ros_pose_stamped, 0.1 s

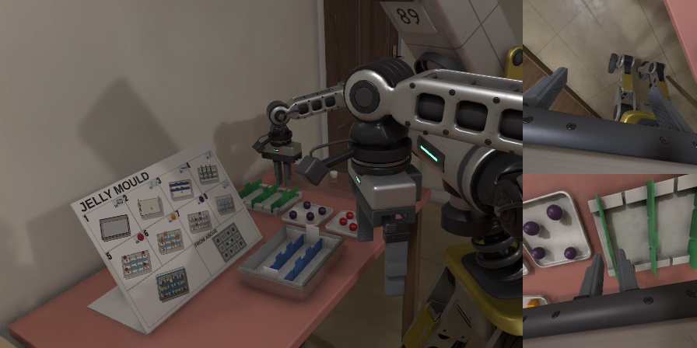R 331 -520 81, 0 0 -100, 77 -63 0, 18. L 289 282 315, 0 0 -100, 0 -100 0, 110. Base. Camera 441 780 647, -3 -92 -38, -99 7 -8
right_pose: {position: {x: 0.3310, y: -0.5199, z: 0.0806}, orientation: {x: 0.904, y: 0.427, z: -0.002, w: 0.001}}
right_gripper: {position: 0.0182}
left_pose: {position: {x: 0.2888, y: 0.2815, z: 0.3155}, orientation: {x: 1.000, y: 0.000, z: 0.000, w: 0.000}}
left_gripper: {position: 0.1100}
base: {forward: 0.0000, left: 0.0000, turn_left: 0.000}

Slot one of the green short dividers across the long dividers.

right_pose: {position: {x: 0.3310, y: -0.5199, z: 0.0736}, orientation: {x: 0.904, y: 0.428, z: -0.002, w: 0.002}}
left_pose: {position: {x: 0.2888, y: 0.2815, z: 0.3152}, orientation: {x: 1.000, y: 0.000, z: 0.000, w: 0.000}}
base: {forward: 0.0001, left: 0.0000, turn_left: 0.000}
